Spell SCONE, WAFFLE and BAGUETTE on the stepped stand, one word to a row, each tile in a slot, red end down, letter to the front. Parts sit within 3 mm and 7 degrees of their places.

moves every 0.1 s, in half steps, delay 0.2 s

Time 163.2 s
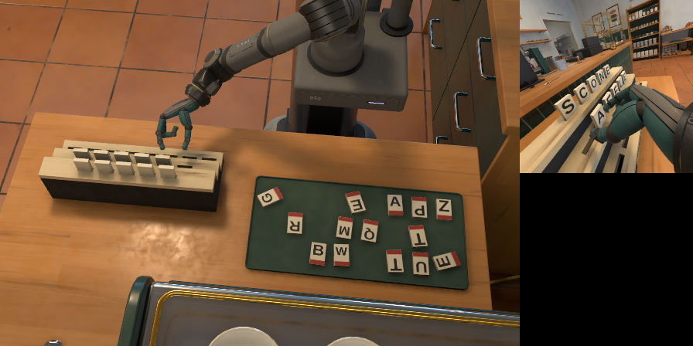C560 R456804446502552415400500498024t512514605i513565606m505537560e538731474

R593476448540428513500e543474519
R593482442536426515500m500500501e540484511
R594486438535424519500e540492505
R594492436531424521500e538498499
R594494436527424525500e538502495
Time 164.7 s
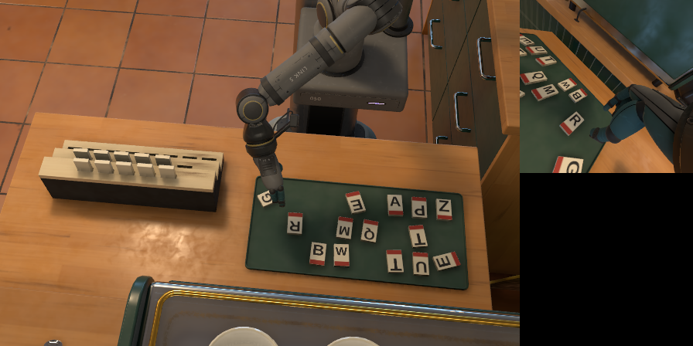C560 R516801412520598502509500400024t512514605i513565606m505537562e562727476

R577524448485422524500
R573526450483422522500
R569528452481422521500
R565532454478420519500
R561536454474420515500
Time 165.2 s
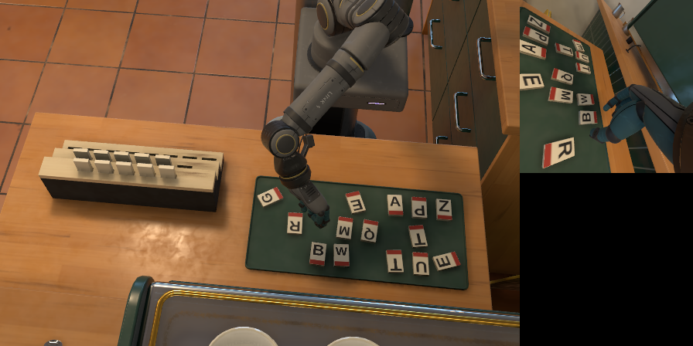C560 R533806400497600498564500423024t512514605i513565606m505537562e566732472

R555540457474420511500
R547546463476424507500
R537550469480436505500
R525548477484452502500
R516542486490470500500
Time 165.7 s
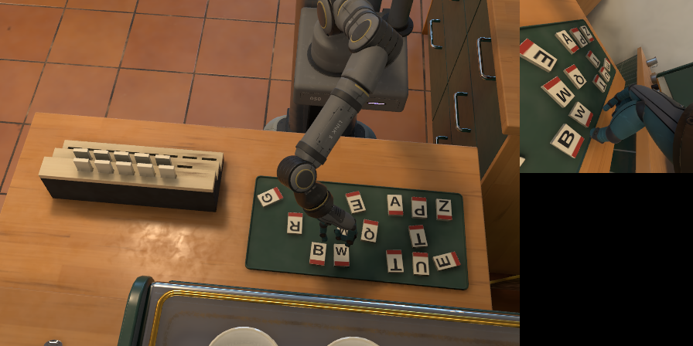C560 R547815389494597475598500479024t512514605i513565606m505537562e564741465

R508530494
hold
R500506500
hold
hold
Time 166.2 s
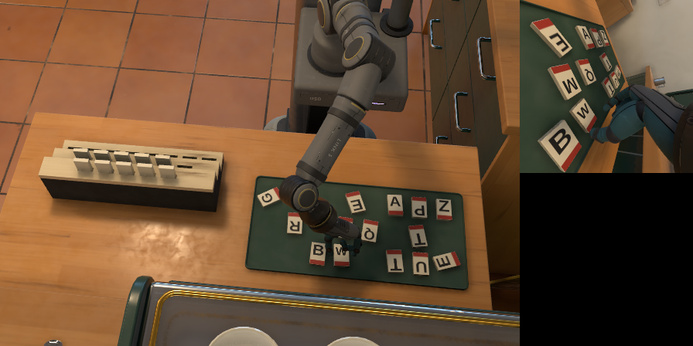C560 R550822386499595469600500496024t512514605i513565606m505537562e561748461

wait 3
R500504508t501498500i500501500
R502510514
R503518522
R503524524500502500500t500499500e518498504
R503526520
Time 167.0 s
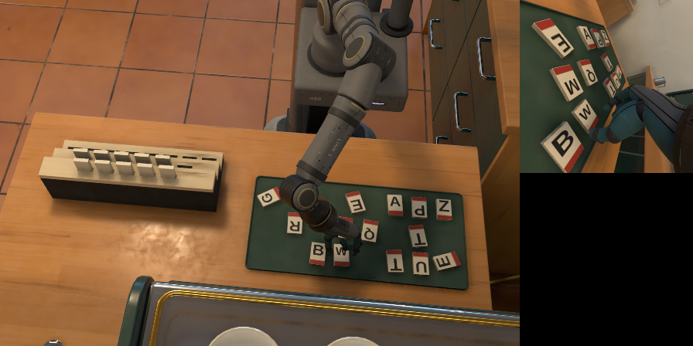C560 R550823387499595469600500496025t513513605i513566606m505537562e562748461

R502526514
R498522508
R498516504
R498510502
hold
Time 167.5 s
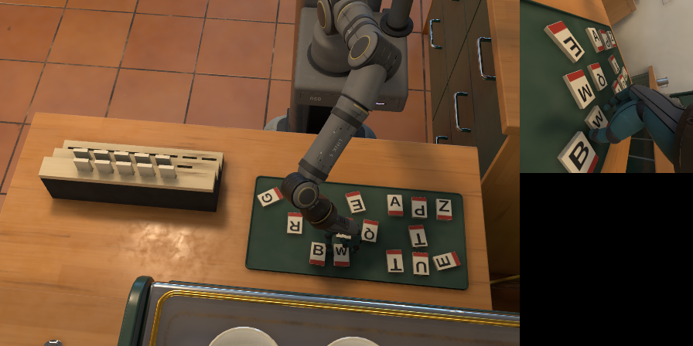C560 R551829391499595469600500495026t513512605i513566606m505537562e564748461

hold
Rt500503500i500497500
Rt500505500i500495500
hold
Rt500505500i500494500
Rt500505500i500494500
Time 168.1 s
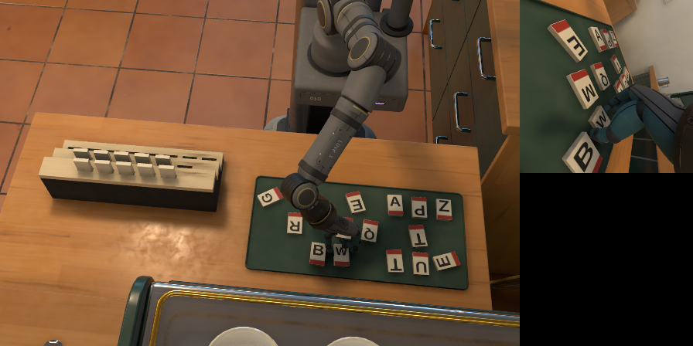C560 R551830391499595469600500495024t512514605i512565606m505537562e564749461

hold
Rt501506499i501492499
Rt502519495i503480494m500500498
Rt503528491i505471489m500500497
Rt503523492i504475491
R500500500t502521494i504479493m500500497
R500492502t502519495i503480494
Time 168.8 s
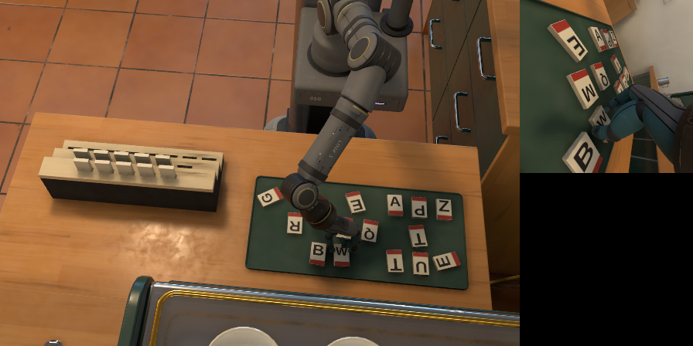C560 R551830391499595469600500495017t512519604i512559605m505537561e564749461

R498482504500502500500t502517495i503482494m500500497
R498464514502512500500t502514496i502486496
R497452526506524500500t500506499i501494499m500500497
R491444542514540498500t500507499
R485446552520554493500t500511498i501490498m500500498
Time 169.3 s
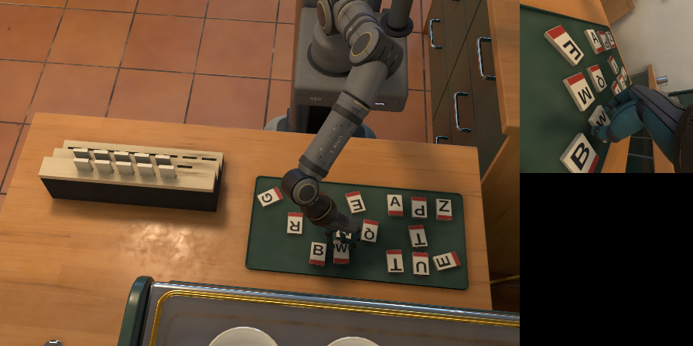C560 R551827392498595469600500493017t513518604i513559605m505537557e565747462

R478450559524568489500t501514497i502486497m500501498
R470454563526574485500t501516496i502484496
R462460565526578481500t502518496i503482495
R456462563523578479500t502520495i503481494m500500499
R450466561521578475500e499458544
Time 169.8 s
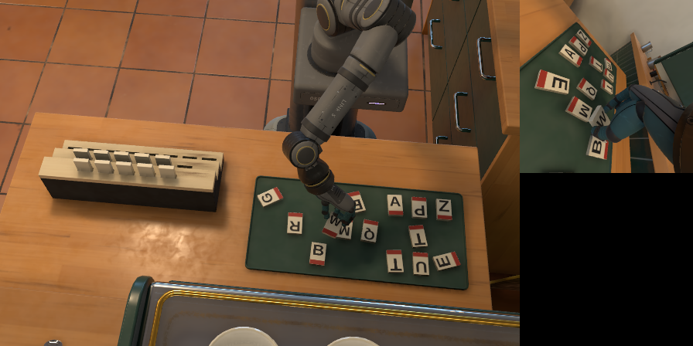C560 R547815405494599487586498448018t512518604i513559605m505538553e569732472

R446468561519576473500t502517496i502484495e495464540
R440470560517576470500t502515497i501486496
R438472560513576468500t501509498i500492498
R431474558509576466500
R427476558505576466500
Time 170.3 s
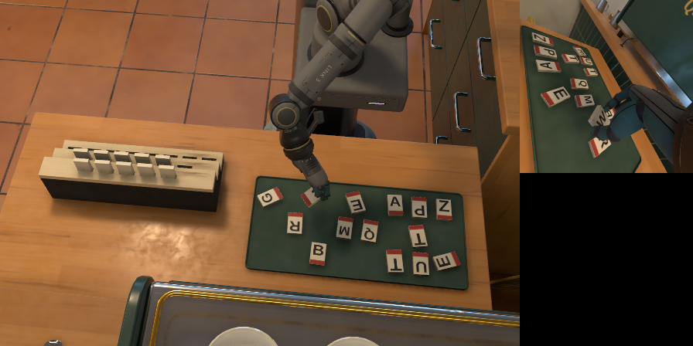C560 R536808419511599501541496409018t512518604i513559605m505538553e569723482

R423476556499576466500t501510498i501490498
R421478556495576464500t501511498i501489498e473478531
R419478554491574464500
R415480552487574464500
R413482548483574466500
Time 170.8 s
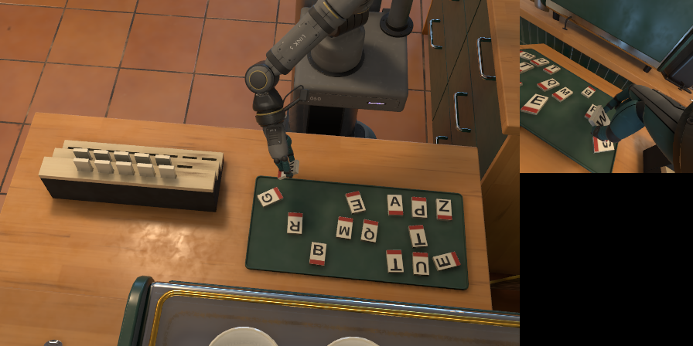C560 R520803431536593488483494402018t513518604i513560605m505538553e562716490

R411484546479574469500
R409486544475574471500e472494511
R407488540471572473500t501510498i501490498e474500499
R405490534467572477500e474506485
R405492528463572481500e473514473
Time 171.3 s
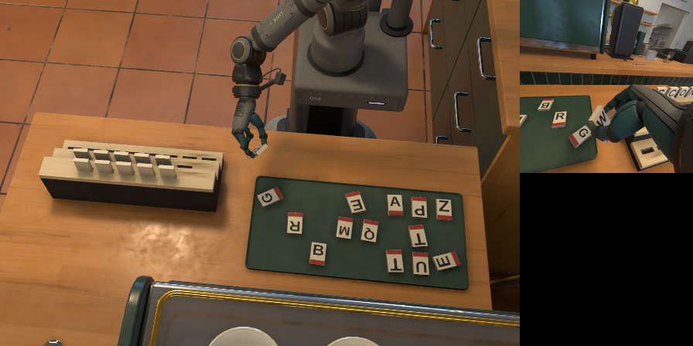C560 R501798440541578452431492428018t513518604i512559605m505538553e555713495

R402496521460572485500t501513498i502487497e471522457
R400502513458570489500t501515497i502485496e471534443
R398510503456568493500t502517496i503484495e466550427
R400516491454564497500t501518496i503482495e466564421
R411528480460552501500t501519495i503481495e464572421
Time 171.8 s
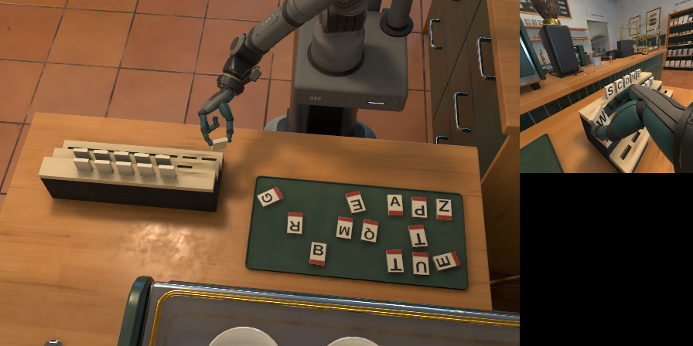C560 R479796444514554417403489477018t513518604i512559605m505538553e549717488

R427536474468538503500t502520494i503481494e464572431
R453538477480520503500e471560449
R474534485t502518495i503482494e479546465
R490522492t501515497i501485496e488526482
Rt501510498i500490498
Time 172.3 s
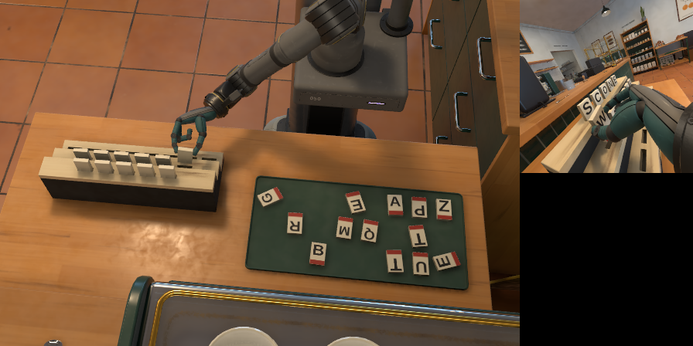C560 R462802440486531406401488510017t512518604i514559605m505538553e541731473

Rt501509498i500492498
hold
Rt501508498
Rt501509498i501490498
Rt501511498i501489497
Rt501513498i501487497
Rt502513497
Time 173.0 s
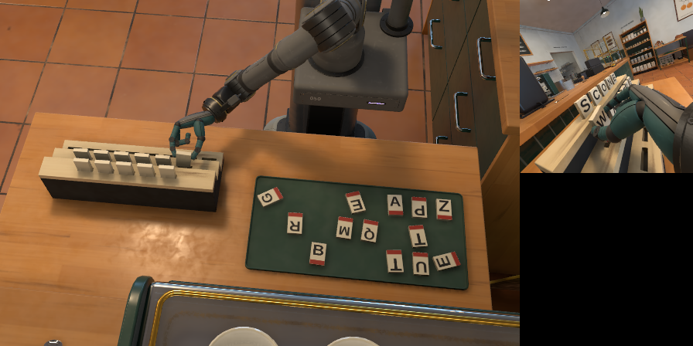C560 R461804440486531406401487511018t512518604i513560605m505538553e540734471

Rt502514497
hold
Rt501512497i502488497
hold
R500502498
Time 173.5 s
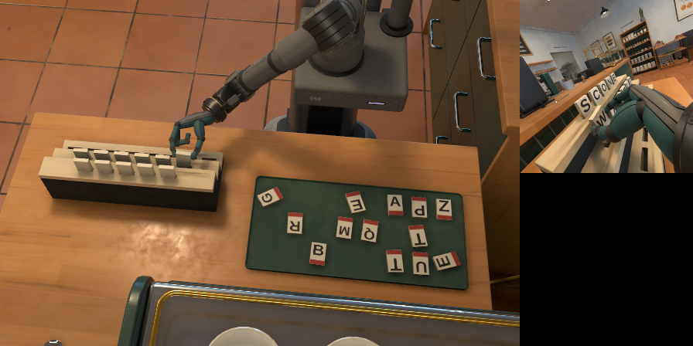C560 R461804440486531406401487511018t513518604i512559605m505538553e540734471

R500502498502502500500
R502504498
R502504500
R502508500
R502508500
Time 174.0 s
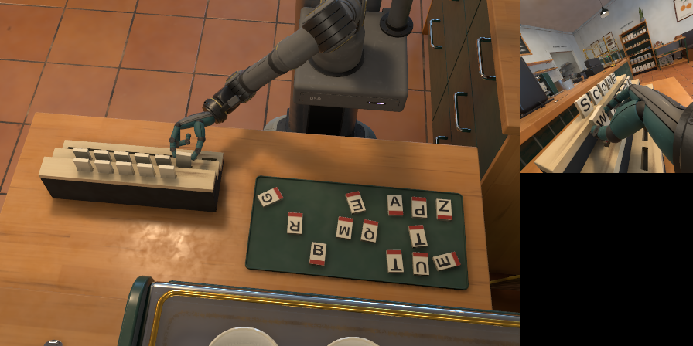C560 R461804439485531406401487511018t513518604i512559605m505538553e540734471

R502508500
R502508500
R500508500500500496500
R496510500498500490500t500513498i502487497
R500500498500500500500t499516496i502482495
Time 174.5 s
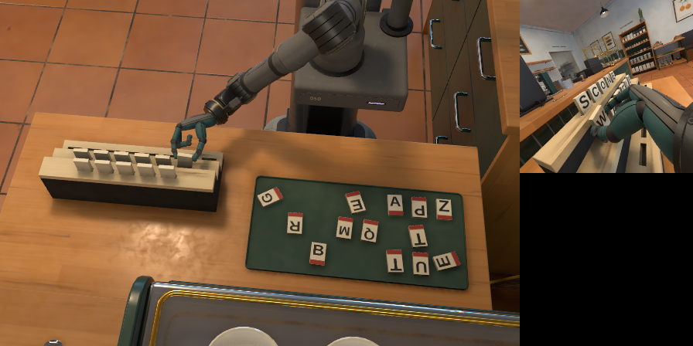C560 R462806440485531406401487511018t513518604i512559605m505538553e540735470

R504498498t499519495i503479494
Rt500520495
R502498500500500500500
Rt502520495
hold
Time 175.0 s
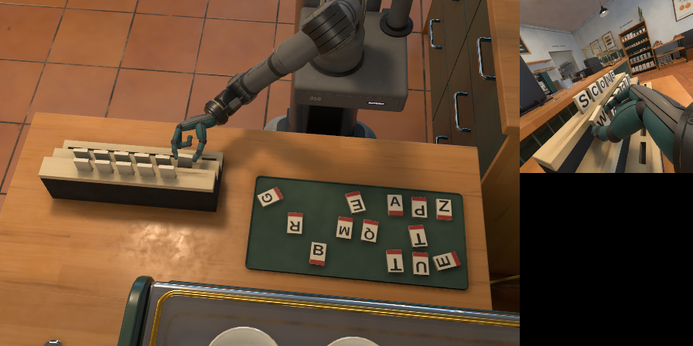C560 R462807440485531406401488511017t512518604i513559605m505538553e540735470

Rt503517496i502483495
R502500498500500498500t503512498i501489498
R502500498500502496500t502511498
R500502498500502494500i501490498
R498506500500502492500t502509498
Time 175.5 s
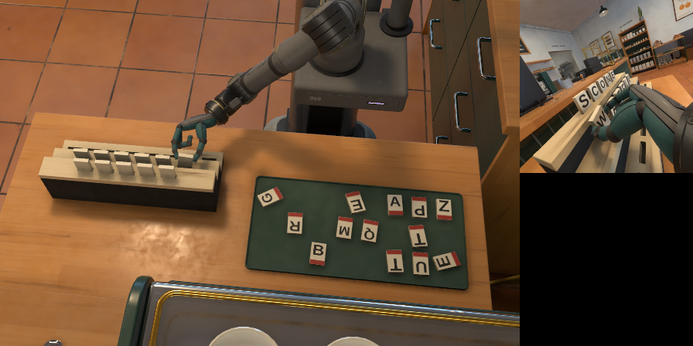C560 R462807440485531406401488512018t512518604i513559605m505538553e540735470

R494510500500500488500
R494510500500500486500t502508499i500490498
R494510500498500486500
R494508500498500488500
R496508500500500492500t502510498i501489497
